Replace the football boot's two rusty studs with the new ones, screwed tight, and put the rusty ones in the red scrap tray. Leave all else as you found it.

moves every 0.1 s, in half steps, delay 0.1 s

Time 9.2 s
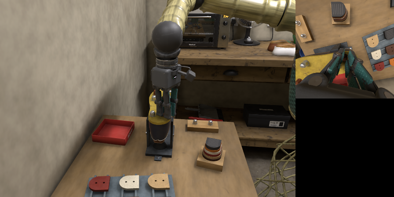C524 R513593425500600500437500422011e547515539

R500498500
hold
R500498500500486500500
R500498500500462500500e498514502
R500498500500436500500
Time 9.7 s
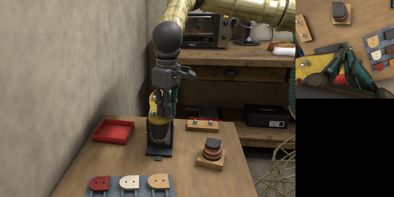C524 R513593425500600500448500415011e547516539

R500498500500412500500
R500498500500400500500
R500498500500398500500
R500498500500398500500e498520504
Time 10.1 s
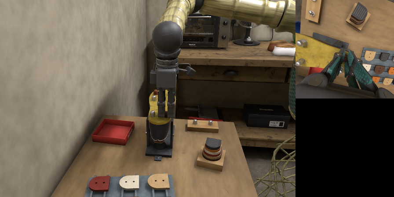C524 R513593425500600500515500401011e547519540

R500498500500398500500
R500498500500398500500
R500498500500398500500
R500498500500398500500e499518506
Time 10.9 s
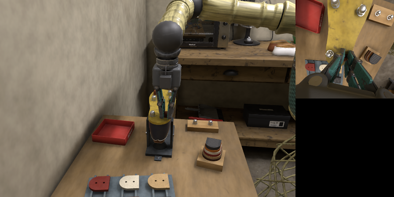C524 R513593425500600500600500509011e546525540

R500498500498398500500
R500498500500398498500
R500498500500398500500
R500498498500398500500e498512498
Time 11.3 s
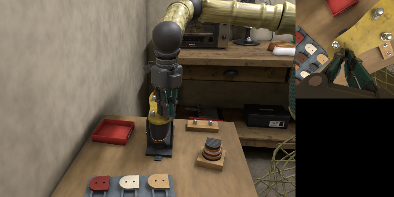C524 R513593425500600500572500569011e546527541

R500498498500398500500
R500498500500398500500
R500498500500398500500
R500498500500398500500e498512498
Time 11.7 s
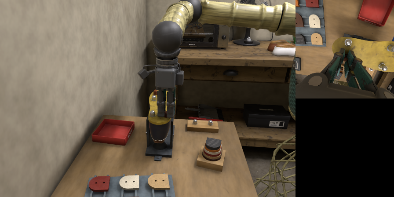C524 R513593425500600500495500600011e546529541

R500498498500398500500
R500498498500408500500
R500498498500422500500
R500498498500448500500
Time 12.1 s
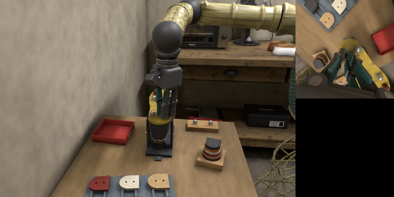C524 R513593425500600500433500575011e546531541

R500498500500476500500
hold
hold
R500498498500508500513e500504500
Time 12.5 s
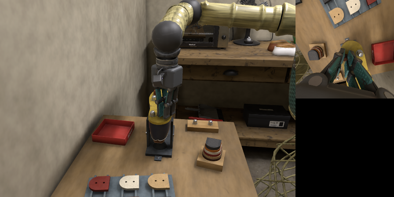C524 R513593425500600500426500567011e546531541

R500496498500518500500e500502500
R502498500500530500500
R502502500500544500500
R500504500500570500500e500500500
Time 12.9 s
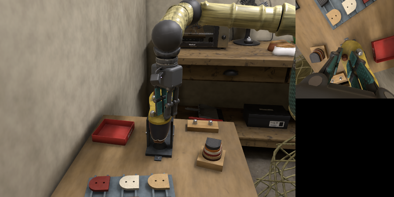C524 R513593425500600500438500578024e546531541

R500500500500592500500
R500500500500604500500
R500498500500606500500e500490498
R500498500500604500500
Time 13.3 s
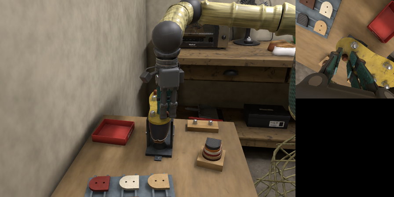C524 R513593425500600500511500599024e546529541

R500500500500602500500e500498500
R500500500500600500500
R500500500500602500500
R500500500500600500500
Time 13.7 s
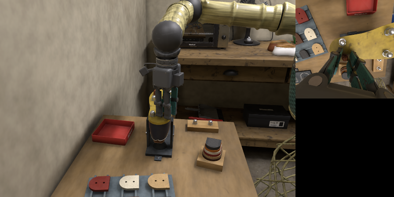C524 R513593425500600500570500571024e546527541

R502500498500600500500e500492498
R500498500500602500500
R500498500500600500500
R500500500500600500500e500490496
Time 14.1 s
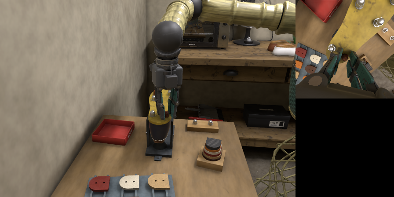C524 R513593425500600500600500494024e546525541

R502500500500600500500
R500500500500602500500
R500498500500604500500e500488496
R500498498500606500500
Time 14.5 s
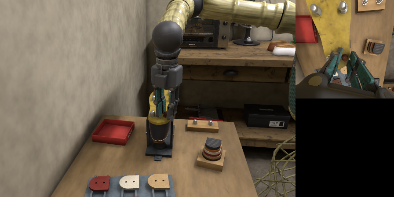C524 R513593425500600500575500434024e547522540

R500500500500606500500
R500500500500606500500e501486494
R502500500500606500500
R500500500500604500500
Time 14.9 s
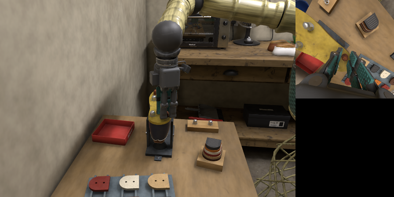C524 R513593425500600500496500400024e547519540

R500498500502606500500e502480496
R500500500502604500500
R500500498500604500500
R500500498500598500500e502484496
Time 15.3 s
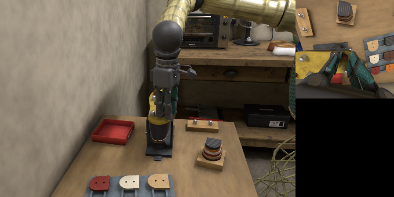C524 R513593425500600500427500432024e548514538

R502498500500582500500
R500500502500558500500
R500500500500526500500
R500500500500506500500
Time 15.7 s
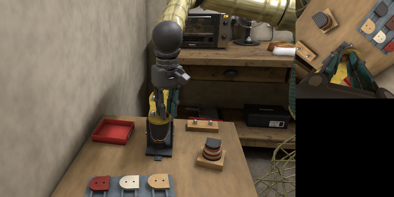C524 R513593425500600500405500469024e548512538

hold
hold
R502498498500500500476
R500500498
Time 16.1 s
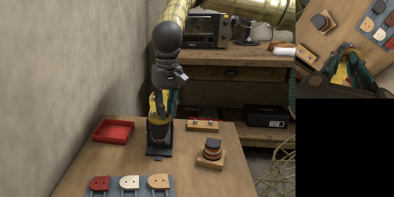C524 R513593425500600500405500470021e548512538

hold
R500500500
R500500500500488500500
R500500500500462500500
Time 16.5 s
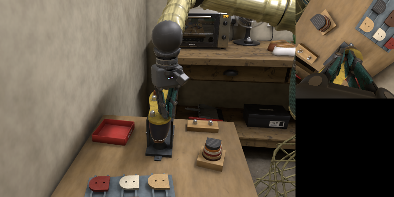C524 R513593425500600500406500467011e548512538

R500500500500436500500e497518506
R500498500500414500500
R500498500500400500500
R500498500500394500500e497522506
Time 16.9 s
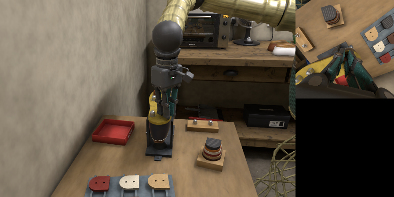C524 R513593425500600500441500419011e547516539

R500496500500396500500
R500496500500394500500
R500496500500396500500
R500494500500396500500e498516502
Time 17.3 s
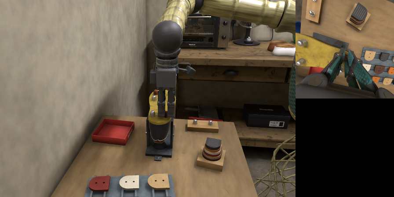C524 R513593425500600500515500401011e547519540

R500494500500394500500
R500494500498394500500
R500494500500394500500
R500494500500396500500e498514500
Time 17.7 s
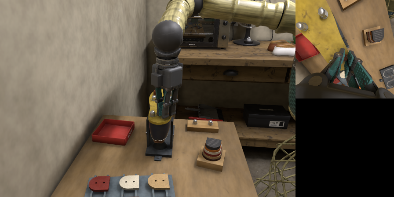C524 R513593425500600500575500433011e547522540

R500494500500396500500
R500494500500398500500
R500494500500400500500e498516500
R500494500500400500500
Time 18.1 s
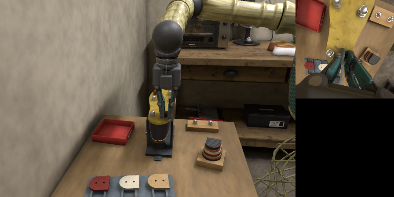C524 R513593425500600500599500513011e546526541

R500494500500398498500
R500494500500400498500
R500494500500400500500
R500494500500400500500e500508502
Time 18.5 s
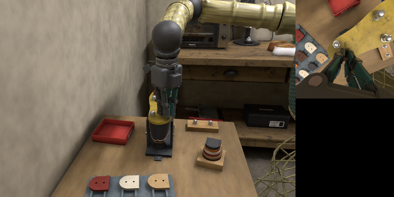C524 R513593425500600500563500577011e546528541

R500494500500398500500
R500494500500398500500
R500494500500396500500e500510502
R500494500500394500500
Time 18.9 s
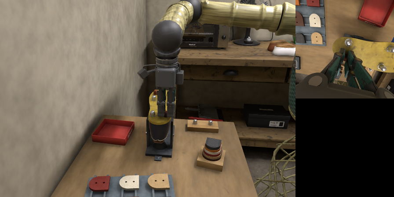C524 R513593425500600500492500600011e546530541

R500494500500396500500
R500494500500408500500
R500494500500426500500
R500494500500456500500e500508502
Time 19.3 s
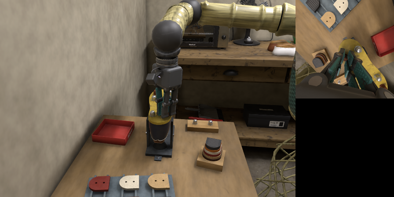C524 R513593425500600500436500577011e546531541

R500494500500484500500
hold
hold
R500498500500508500513
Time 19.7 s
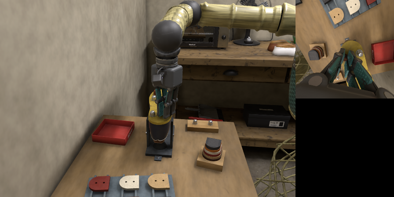C524 R513593425500600500426500567011e546532541

R500500500500518500500
R502500498500530500500
R502502498500544500500
R502502500500570500500
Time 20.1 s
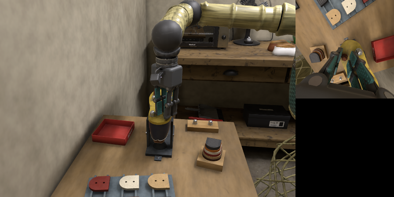C524 R513592425500600500438500579024e546532541

R500500500500592500500
R500500500500600500500e500494498
R500500500500602500500
R500500500500602500500
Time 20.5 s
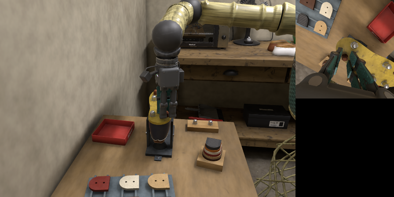C524 R513593425500600500510500599024e546530541

R500498500500600500500e500496500
R502498498500600500500
R500500500500600500500
R500500500500600500500
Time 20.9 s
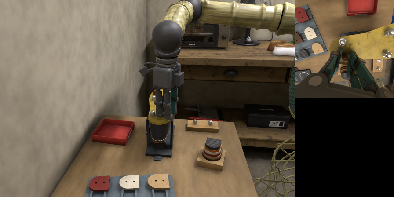C524 R513593425500600500569500573024e546528541

R500500500500602500500e500494498
R500500500500602500500
R500500500500602500500
R500498500500600500500
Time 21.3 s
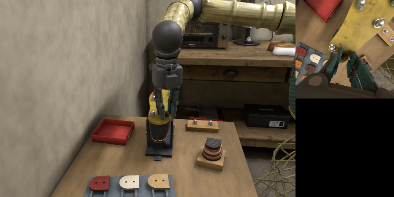C524 R513593425500600500600500506024e546526541

R500498500500602500500e500494498
R502500500500602500500
R500502500500604500500
R500498500500606500500
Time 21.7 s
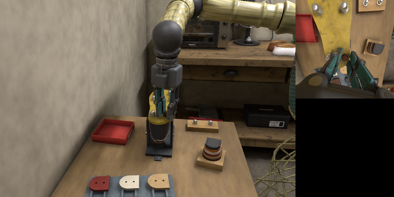C524 R513593425500600500569500428024e547523540

R502498498500606500500e502486500
R500498500500604500500
R500500500502604500500
R500500500502606500500e501486494
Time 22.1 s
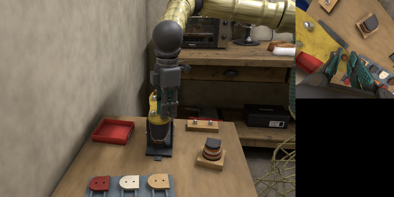C524 R513593425500600500508500400024e547519540

R502500498500606500500
R500500500500606500500
R500498500500604502500e502482496
R500498500500598502500
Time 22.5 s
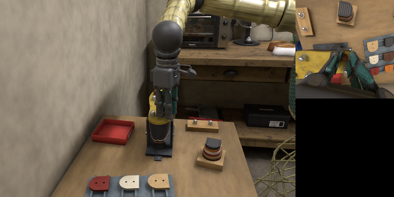C524 R513593425500600500435500424024e547516539

R500500500500584500500
R500500500500560500500
R500500498500530500500
hold
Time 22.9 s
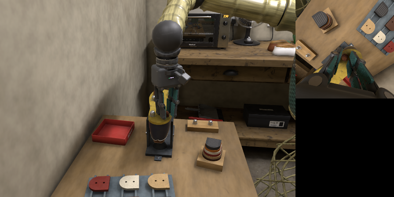C524 R513593425500600500405500469024e548513538

hold
hold
R502500500500500500476
hold
hold
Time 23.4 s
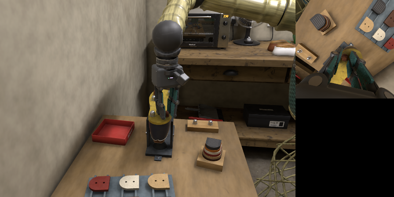C524 R513593425500600500405500470016e548513538

hold
R500498500500490500500
R500498500500466500500
R500498500500440500500e498516504
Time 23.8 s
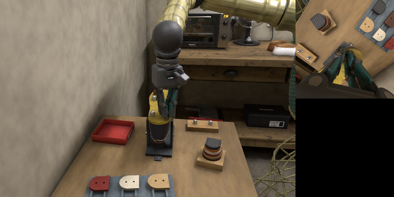C524 R513593425500600500409500459011e548513539

R500498500500416500500
R500496500500400500500
R500496500500394500500e498520504
R500496500500394500500
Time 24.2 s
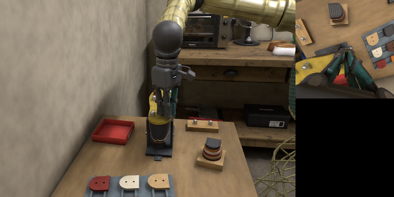C524 R513593425500600500447500415011e547518539

R500494500500394500500
R500494500500396500500
R500494500500394500500e498516502
R500494500500394500500
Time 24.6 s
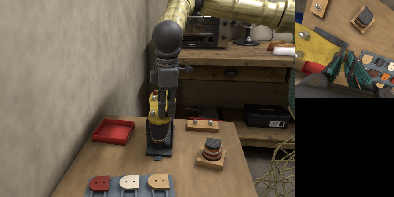C524 R513593425500600500533500406011e547521540

R500494500500396500500
R500494500500396500500e498512500
R500494500500394500500
R500494500500398500500
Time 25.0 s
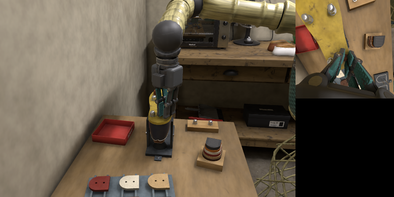C524 R513593425500600500585500448011e546524541

R500494500500400500500e500514504
R500494500500400500500
R500494500500398500500
R500494500500398500500
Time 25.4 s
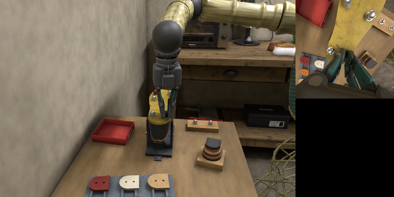C524 R513593425500600500598500520011e546527541

R500494498500398500500e498512498
R500494500500400500500
R500494500500400500500
R500494500500398500500
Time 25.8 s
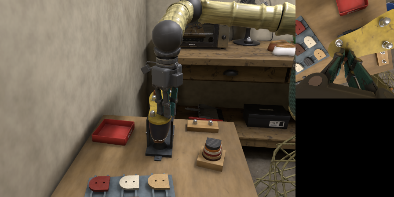C524 R513593425500600500557500582011e546529541

R500494500500398500500e498512498
R500494500500396500500
R500494500500394500500
R500494500500394500500
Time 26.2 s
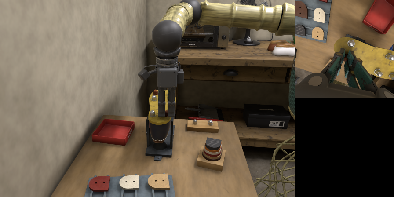C524 R513593425500600500484500599011e546531541

R500494500500406500500e498506496
R500494500500424500500
R500494500500454500500
R500494500500480500500
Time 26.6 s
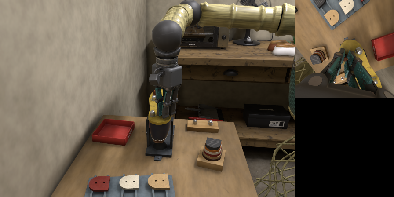C524 R513592425500600500427500569011e546532541

hold
hold
R500496500500510500513
R500498500500520500500
